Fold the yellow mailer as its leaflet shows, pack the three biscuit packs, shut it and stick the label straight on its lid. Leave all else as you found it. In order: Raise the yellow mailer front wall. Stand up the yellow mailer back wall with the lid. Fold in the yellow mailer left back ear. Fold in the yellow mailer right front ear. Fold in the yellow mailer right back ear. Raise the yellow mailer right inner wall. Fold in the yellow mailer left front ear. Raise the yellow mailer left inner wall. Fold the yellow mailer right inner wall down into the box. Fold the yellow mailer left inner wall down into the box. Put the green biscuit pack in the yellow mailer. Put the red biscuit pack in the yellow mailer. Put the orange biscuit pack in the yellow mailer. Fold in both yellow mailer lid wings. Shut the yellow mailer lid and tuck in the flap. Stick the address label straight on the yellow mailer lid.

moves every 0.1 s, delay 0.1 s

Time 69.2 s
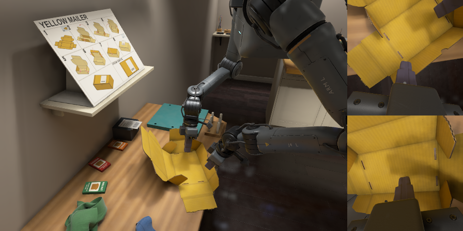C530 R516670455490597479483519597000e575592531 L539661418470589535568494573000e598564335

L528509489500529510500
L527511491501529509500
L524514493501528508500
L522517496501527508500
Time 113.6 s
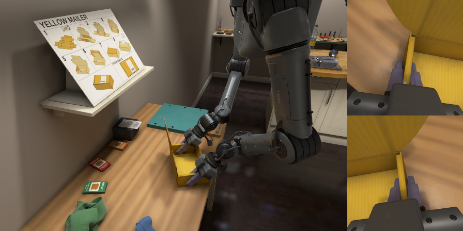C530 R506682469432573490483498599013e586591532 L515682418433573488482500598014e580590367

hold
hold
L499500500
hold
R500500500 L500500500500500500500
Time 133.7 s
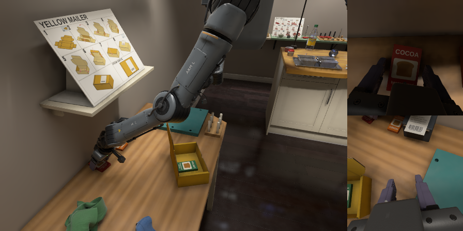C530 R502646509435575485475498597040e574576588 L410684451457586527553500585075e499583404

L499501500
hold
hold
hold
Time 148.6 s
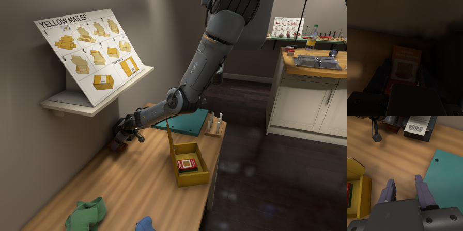C530 R502646509435575485475498597040e573576588 L423685486447582521537500593056e508588426

L500495500
L500489500
L500480499
L500472500e505503479
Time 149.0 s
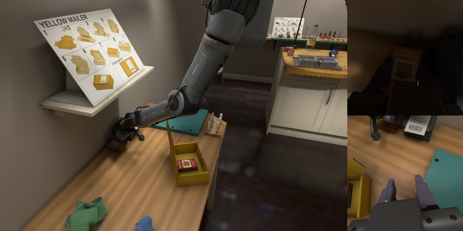C530 R502646509435575485475498597040e573576588 L423681486447582521537500593056e509588424

L500479500
L500492500
hold
hold
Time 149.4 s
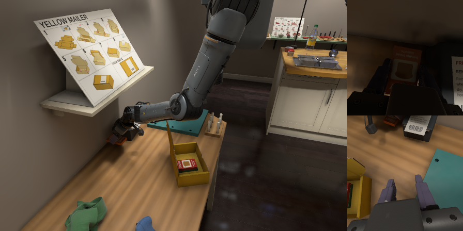C530 R502646509435575485475498597040e573576588 L423674486447582521537500593056e511589418

hold
hold
L506477492501501503500
L513454485502502506500
L525449488502502506500
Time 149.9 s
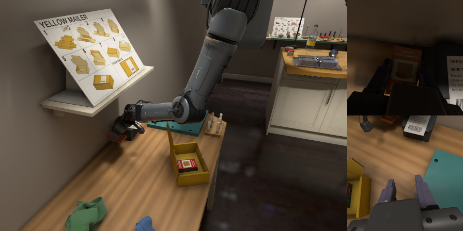C530 R502646509435575485475498597040e573576588 L426664483443579523538500592056e516591408

L534451500502501505500
L541455508501500504500
L545459509501500504500
L549463509501499504500e505497482
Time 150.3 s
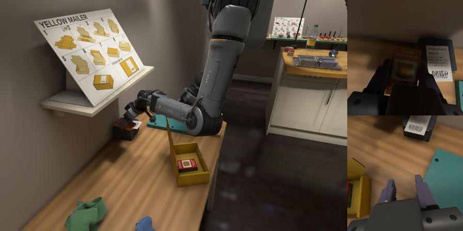C530 R502646509435575485475498597040e573576588 L440646484439575525539501592056e523591398

L552468508501498503500e499497489
L554473507502498502500
L556478504501497502500
L559485499501496501500e528509518
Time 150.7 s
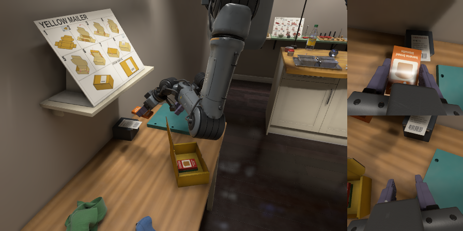C530 R502646509435575485475498597040e573576588 L467631487435572525536500593056e526591394

L561492495501495501500e563511518
L561502487500493500500e583504511
L557511480500492499500e586492501
L551519474500491499500e580482491
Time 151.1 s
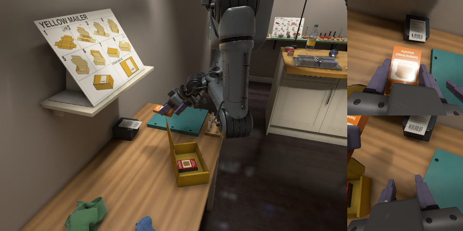C530 R502646509435575485475498597040e573576588 L493631482433572520527498596056e558592397

L546526468500490499500e568475487
L539532464500490497500e544478482
L531537460500489496500
L522540457500488496500
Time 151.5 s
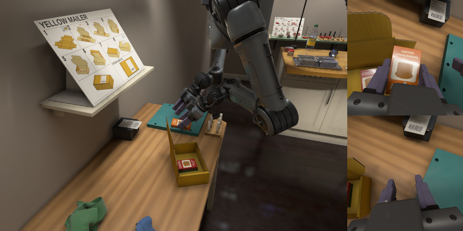C530 R502646509435575485475498597040e573576588 L509643468434574511514498599056e577584392

L517541456500486495500
L506539454499483493500
L497535458498482492500
L496532474498488494500
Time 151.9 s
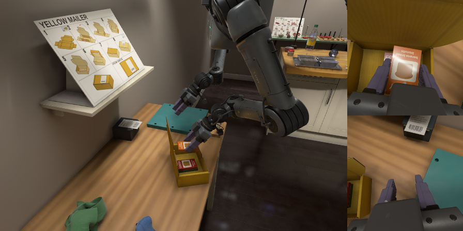C530 R502646509435575485475498597040e573576588 L514662446441580493487499599056e579581386

L499531492e491507507
L500526500
L499520500
L500514500
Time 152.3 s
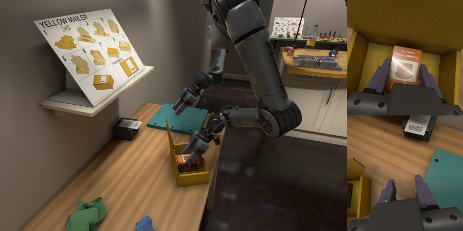C530 R502646509435575485475498597040e573576588 L513673444443582490483500599056e577583388

L500509501
L500505500
L500502500500500500516
hold
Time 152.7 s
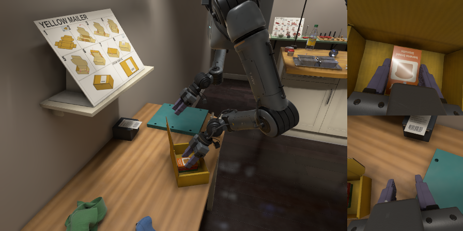C530 R502646509435575485475498597040e573576588 L513677444443582490483500599056e576584390

L500500501
hold
hold
hold
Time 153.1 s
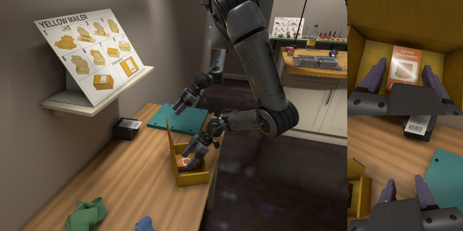C530 R502646509435575485475498597040e573576588 L513677444443582490483500599072e576584390

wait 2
L501490500
L503479500
L507472501
L511468500500501500500
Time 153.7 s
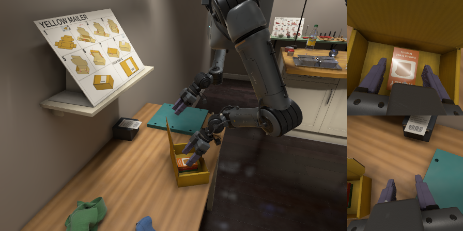C530 R502646509435575485475498597040e573576588 L514671444443582490483500599072e577583389

L518464490502506504500e508481468
L522462477503512508500e502470446
L519462466504515509500
L512462462505515510500
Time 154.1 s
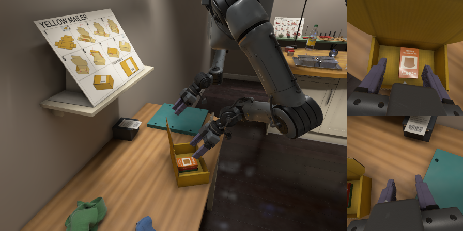C530 R502646509435575485475498597040e573576588 L523653436436577503499495600072e579570367

L504464459506516510500
L498466457507517510500
L489467456508517511500
L482469458509518512500
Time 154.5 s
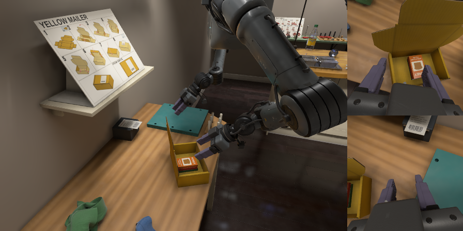C530 R502646509435575485475498597040e573576588 L522637417429565527525487596072e564546341

L473473461511520513500
L466476465512521513500
L459480471512521514500
L454484476512521514500
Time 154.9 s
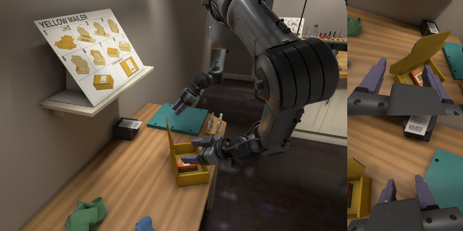C530 R502646509435575485475498597040e573576588 L510627403430546555552480583072e547530333

L451488481513521515500
L451490484514521515500
L453492485513519513500
L457492485510514511500
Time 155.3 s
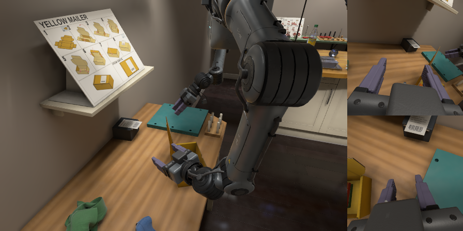C530 R502646509435575485475498597040e573576588 L486621394448514584582481554072e541533333

L475495491506508506500
L493499498
hold
hold
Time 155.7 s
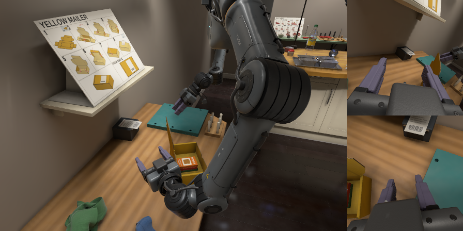C530 R502646509435575485475498597040e573576588 L480620391454507588587483547072e540538335

B499500499
B492500495
B478500488
B464499480
B453499473
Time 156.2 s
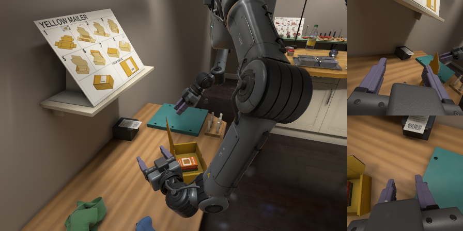C530 R506646509435574486477498597040e580576587 L482620392455507589588483545072e542538335

B446499469
B443499468
B445499469
B453499472
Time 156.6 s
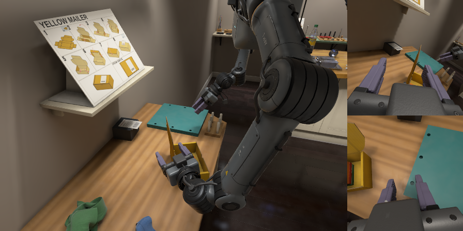C530 R537646512434575493487498599040e621576581 L501620398465507593592483536072e555538335

B464499479
L498499500 B478499487
B492500495
L498499500500500501500
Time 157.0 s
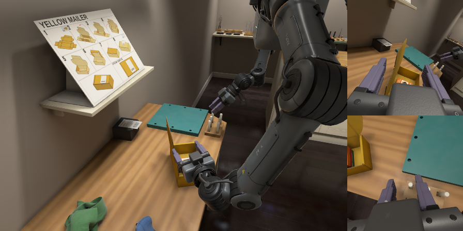C530 R554646512434575497493498600040e637576577 L511620401470507595594483531072e560538334

hold
hold
hold
hold
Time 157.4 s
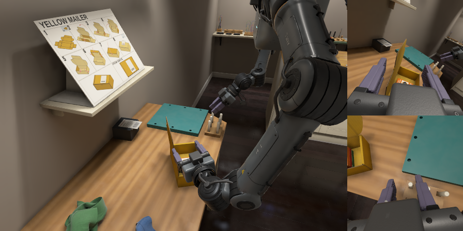C530 R552646512434575497493498600040e637576577 L510620400470507595594484531072e560538334

R486505480498500502500 L492512507501503502475
R471511459495500503503 L484524514502507504472
R463514451496499503500 L478522520503509505500
R464518452498498502504e473527457 L480517522504509504500
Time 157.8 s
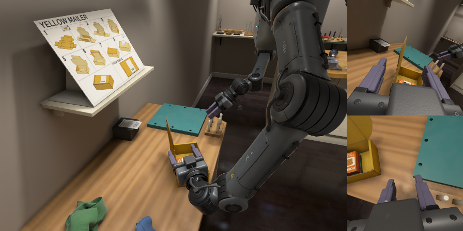C530 R544650500431572494492502600040e634582570 L505627404476504597596487524072e559546337

R464520452499498501500e469523457 L488509515502506503500
R463521453500497501500e467519457 L496503505500502501500
R461523455501495501500
R463523463502494500500
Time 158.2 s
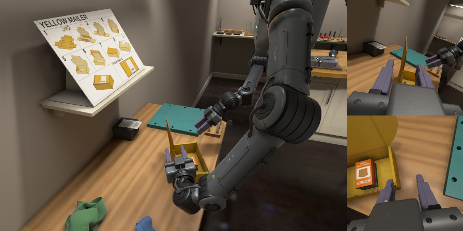C530 R525661477430570490487501599044e616594545 L501630410483500599598490517044e555554343

R477514480501496500500
R493504494500498500500 L500500500
hold
hold
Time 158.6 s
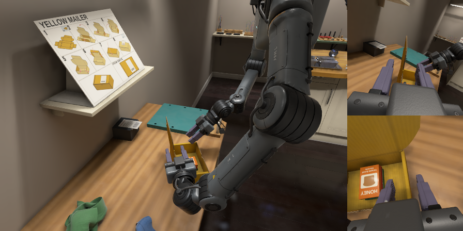C530 R519664472430571488483500599044e611595540 L501630410483500599598490517044e555554343

hold
hold
R489514498500501500496
R478526495500501500494 L500500503500500500492
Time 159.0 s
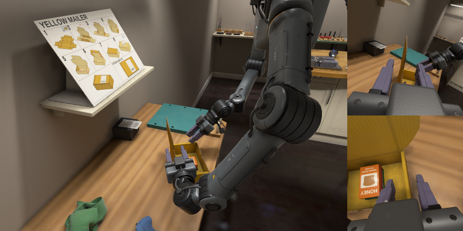C530 R517667471430571488484500599044e610595538 L501630410483500599598490517044e555554343

R474525494 L497499517500501500500
R478522497500500500496 L495500533500501501488
R484518499 L495500535
R489512499500500499464 L497500526500500500468
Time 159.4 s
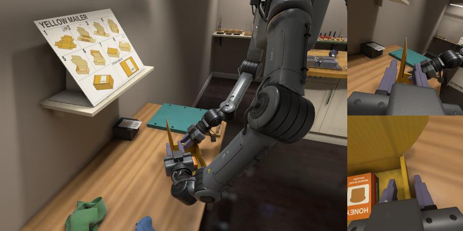C530 R507677470430570489484500599036e601595530 L499630421484500599598490516032e551555345

R495506498 L498500514
L499500506500500501500
L503500502498500508500
L506500502497500516500
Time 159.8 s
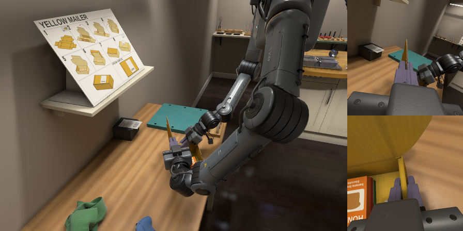C530 R506678469430571489484500599013e599595529 L499630425484500599598493516002e551556346

L508501502497500519500
L508501502497500520500
L507501502496500520500
L506502502496499520500
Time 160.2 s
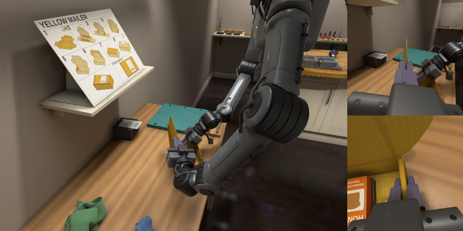C530 R506678469430571489485500599013e599595528 L503630425485500599596524515002e550555345

L506503502497499521500
L506503502496499521500
L506503502496499521500
L505504502496499521500
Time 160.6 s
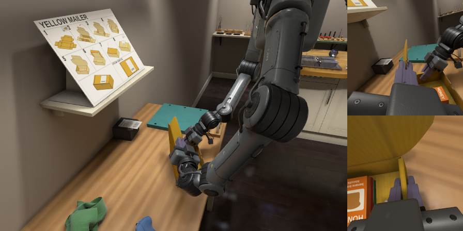C530 R506678469430571489485500599013e599595528 L506631426485500599586549513002e550555345

L505504502497499521500
L505504502497499521500
L505505502496499521500
L504505502496499521500
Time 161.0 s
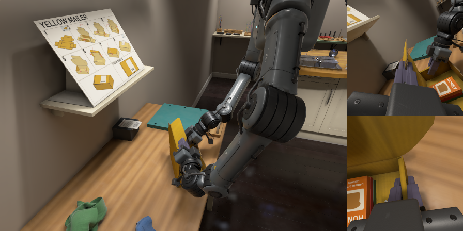C530 R506678469430571489485500599013e599595528 L509633426485500599564576510002e549556346

L503505502497499520500
L504506502497499520500
L504506502497499521500e496506506
L503506502497499521500
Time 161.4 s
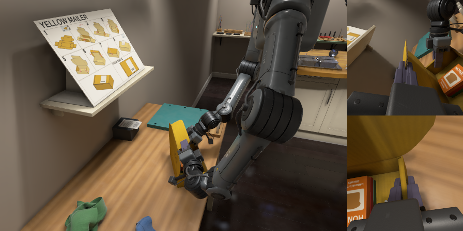C530 R506678469430571489484500599013e599595528 L511635427485500599539592506002e548557348

L502506502497499520500
L502506502497499520500
L502506502497499520500
L501506501497499520500
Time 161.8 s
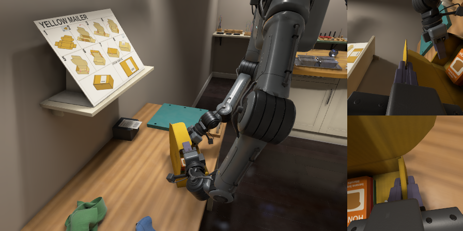C530 R506678469430571489484500599013e599595529 L512637427485500599510600501002e548560349

L501507501497499520500
L500507501497499520500
L500506501497499519500
L499506501497499518500
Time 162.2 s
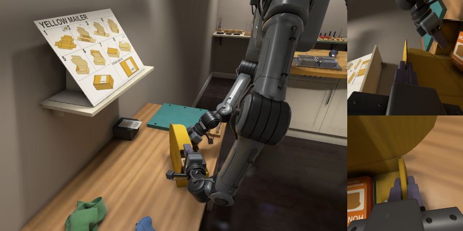C530 R506678469430571489484500599013e599595529 L513640427485500599480598497002e547562352

L497506501497499518500
L497506501497499519500
L497506501498500518500
L497505501498500518500
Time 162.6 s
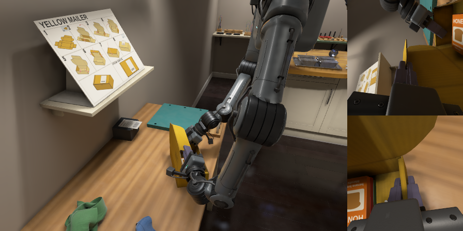C530 R506678469430571489484500599013e599595529 L512642427485500599454588493002e547565354

L497505501497499518500
L496505501497499518500
L496505501498500518500
L496505501498500518500
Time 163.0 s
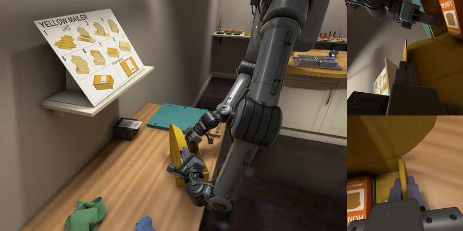C530 R506678469430571489484500599013e599595529 L511644427485500599432572489002e547568357

L496505501497500518500
L496504501498500517500
L497503501499499510500
L497501501500499504500
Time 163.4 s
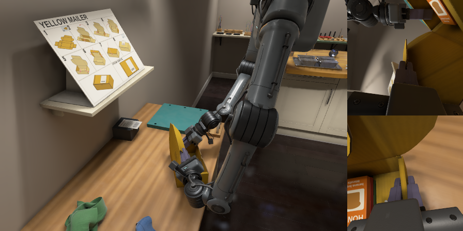C530 R506678469430571489485500599013e599595528 L510645426485500599418556487002e547570360

L498501501
hold
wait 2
L498500501501499499500
L500499501502499491500
